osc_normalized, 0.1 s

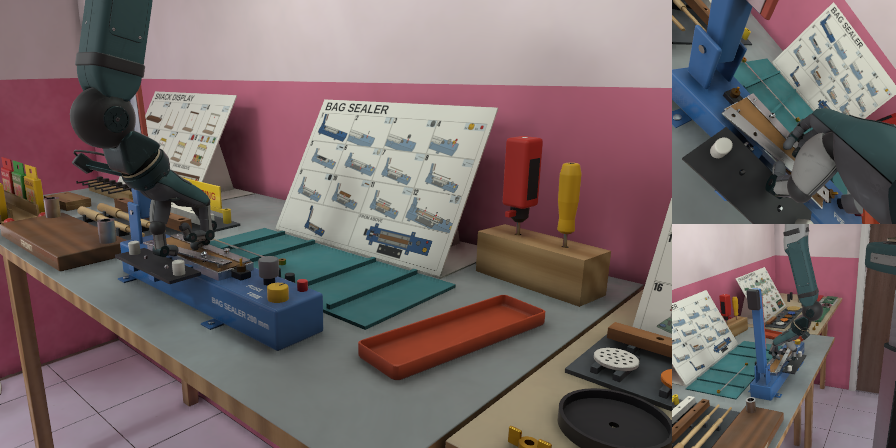R 336 -282 866, -5 -1 -100, 71 -70 -3, 12, tips 17 27 107, 18 66 107, 6 44 74. Base. Camera -499 -459 1138, 96 -5 -26, -6 -100 -1

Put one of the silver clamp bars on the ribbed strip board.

[0.000, 0.000, 0.000, 0.000, 0.000, 0.000, 0.83, 0.000, 0.031, 0.000, 0.000, -0.033, 0.000, 0.000, 0.000, 0.000, 0.000, 0.000, 0.000]
